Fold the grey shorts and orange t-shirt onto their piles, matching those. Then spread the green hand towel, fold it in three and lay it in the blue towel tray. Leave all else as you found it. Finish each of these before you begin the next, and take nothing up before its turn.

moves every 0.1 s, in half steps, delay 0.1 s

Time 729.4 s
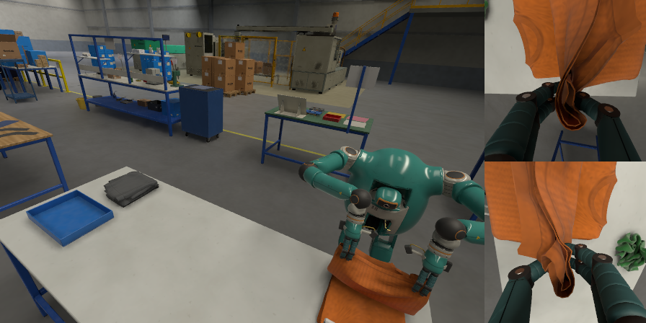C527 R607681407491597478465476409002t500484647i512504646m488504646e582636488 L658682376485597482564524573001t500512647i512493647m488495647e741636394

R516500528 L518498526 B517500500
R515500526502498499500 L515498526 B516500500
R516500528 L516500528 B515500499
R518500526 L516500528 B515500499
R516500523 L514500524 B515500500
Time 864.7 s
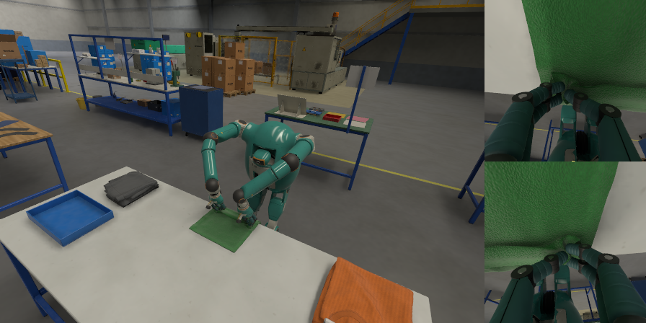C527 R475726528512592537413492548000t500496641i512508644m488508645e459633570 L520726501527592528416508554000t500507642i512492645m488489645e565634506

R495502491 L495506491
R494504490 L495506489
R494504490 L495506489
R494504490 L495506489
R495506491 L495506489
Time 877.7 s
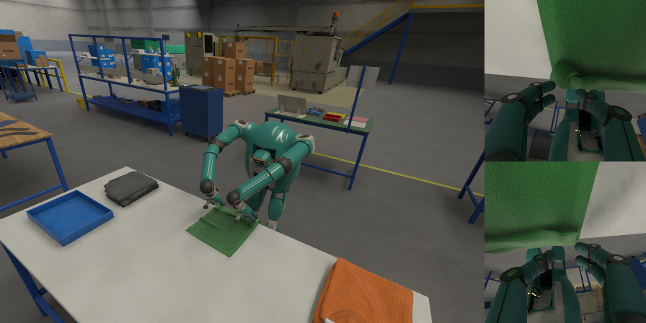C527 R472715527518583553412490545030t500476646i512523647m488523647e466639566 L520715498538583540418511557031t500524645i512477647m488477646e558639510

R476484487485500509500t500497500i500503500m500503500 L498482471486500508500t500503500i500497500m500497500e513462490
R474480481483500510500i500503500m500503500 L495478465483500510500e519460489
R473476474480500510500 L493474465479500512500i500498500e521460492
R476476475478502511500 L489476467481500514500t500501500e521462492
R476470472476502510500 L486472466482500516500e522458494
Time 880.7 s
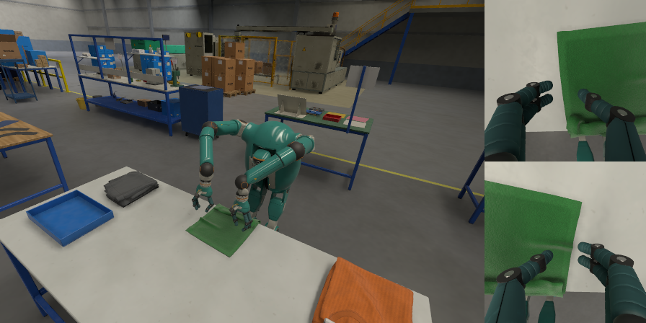C527 R455706504487599494406489532038t500473646i512527647m488527647e456614575 L509705473501599484428511568038t500528645i512473647m488473647e572614506

R508494521491474512500 L519494519486526504500
R510496524490474511500 L520496521488526503500
R510498524492474510500 L520498521487526501500
R509498523493474511500e491478520 L519498519485526502500
R511500522491474512500e483486522 L517500520486526504500e528484497
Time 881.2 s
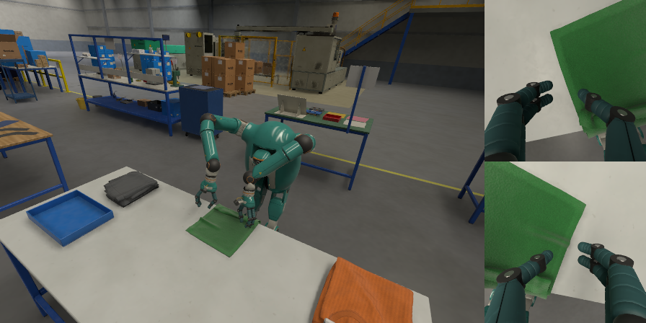C527 R457705510479596481402481509038t500473646i512527647m488527647e453605581 L515705478493596472446520582038t500528645i512473647m488473647e579605506

R512500521490474511500e477492523 L517500520486526504500e532492495
R512502523492474510500e477498523 L520502521487526501500e531496493
R510496520490474511500e483490522 L516494518485526502500e534498494
R512500523491474512500e489490516 L515500521485526502500e531502493
R512502523493474511500e483500518 L515504521488524503500e532508490
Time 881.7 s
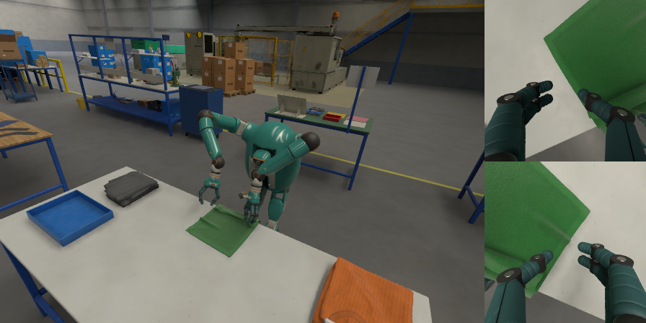C527 R460705515476591467405470487038t500473646i512527647m488527647e449603587 L519704483482591462467531589038t500528645i512473647m488473647e587604505

R512498521490474511500e475508524 L514500519488524503500e535512488
R511502522490476511500e474510523 L514502519485526502500
R512502521491474512500e474514523 L515502521485526502500
R515502521493474511500e471522525 L516504523485526502500e533516489
R515502521490474511500e477518523 L515504524485526502500e542528484
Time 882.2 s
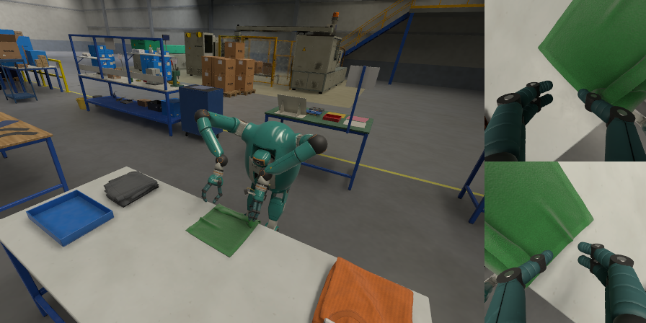C527 R464705521476585453415458468038t500473646i512527647m488527647e442607593 L523705489470585456488542590038t500528645i512473647m488473647e596607502

R516506523490474511500 L516508526487526501500
R518504522491474512500 L515506524486526504500
R518506522493474511500 L516510526486526504500
R520506521491474512500 L516512526485526502500
R521506520490474511500 L512512523485526502500
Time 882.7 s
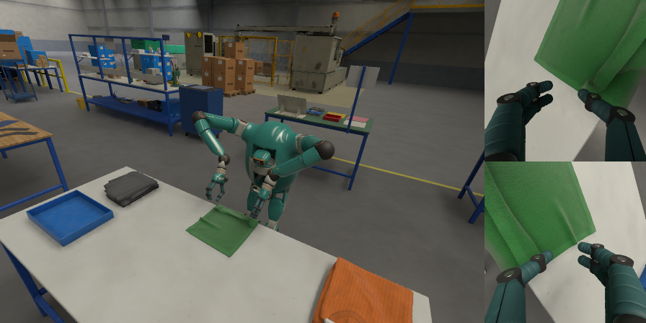C527 R469706527480578441430446452038t500473646i512527647m488527647e437610597 L527707496457578454509554584038t500528645i512473647m488473647e604613500

R523508519490474511500 L512514523487526501500e516518495
R522508517490474511500 L511514522486526504500e518518496
R523508514492474510500 L509516518486526504500
R522508513493474511500 L507518515485526502500
R519512512491474512500e494516501 L506522513487526501500
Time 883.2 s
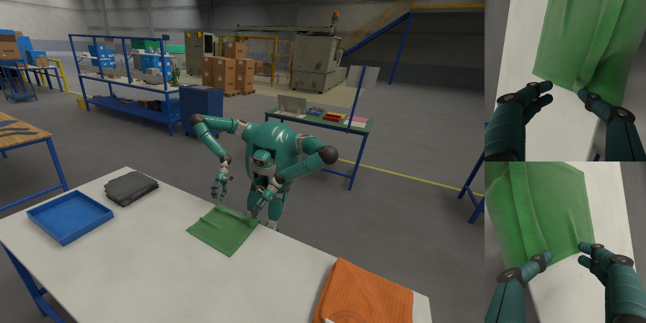C527 R475707531489571430449436443038t500473646i512527647m488527647e434616599 L529710501444570457527565571038t500528645i512473647m488473647e609619498

R517512508490474511500 L502522508487524501500
R519512505494482506500 L497524499489516502500
R517514501498492504500 L491528494497508502500
R516512500 L489526490
R511510498 L491520489500500500500
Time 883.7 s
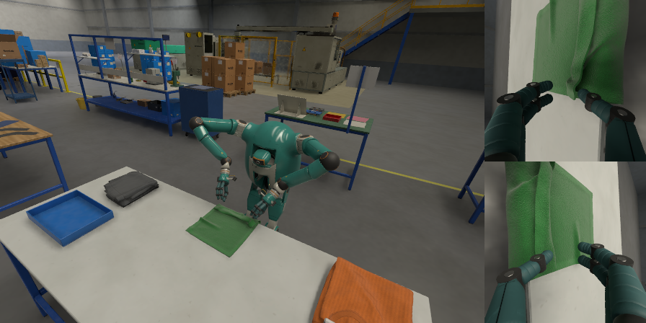C527 R480711532495566425464429439038t500473646i512527647m488527647e434620598 L528717502437566460536571561038t500528645i512473647m488473647e610626497

R506506499 L494512494
hold
hold
hold
hold
L497502495e493494500
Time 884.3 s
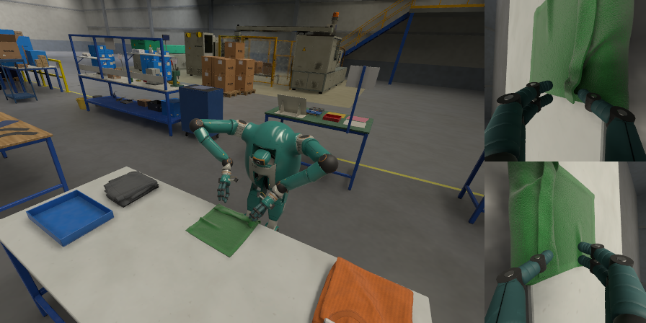C527 R481712532495566425464429439038t500473646i512527647m488527647e434621597 L527719501437566460536571561038t500528645i512473647m488473647e609628497

L494504490
L490504487500502500500
L491506489
L493504488
L492502486t500499500i500501500m500501500
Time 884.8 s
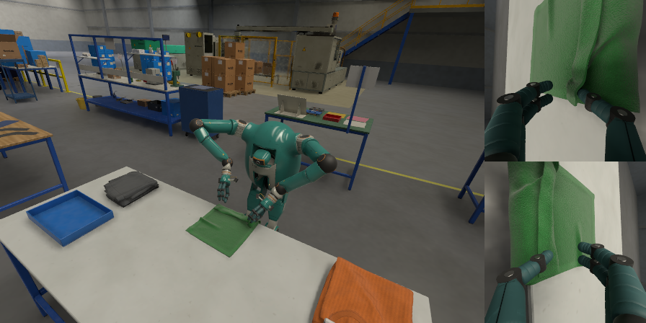C527 R481712532495566425464429439038t500473646i512527647m488527647e434621597 L525720498436566461536571561038t500528645i512473647m488473647e608628497

L490500487
L491500489t500496500i500504500m500504500
L495496491t500496499i500503499m500503499
L497492495t500488497i500510498m500509498
L500494500t500495500i500505500m500504500
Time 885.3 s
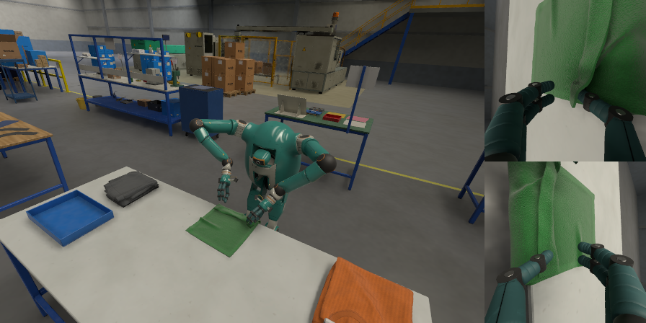C527 R481712532495566425464429439038t500473646i512527647m488527647e434621597 L523719495436566461536571561028t500523645i512477646m488477646e607627497

L502500503m500503501
L503504505t500499502i500503501m500502501
L503504505t500497501i500504501m500504501
L503506505t500496500i500505500m500505500
L502506503t500495500i500505500m500505500
